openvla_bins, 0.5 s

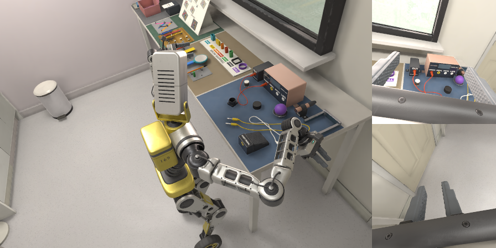R 571 153 1046, 71 70 8, -60 66 -45, 27. L 19 -418 1429, 98 -19 4, 16 69 -70, 110. Base. Camera 1153, -18 -66 -73

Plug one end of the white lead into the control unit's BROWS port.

129 127 129 128 128 128 61 127 128 128 128 128 128 255 127 128 104
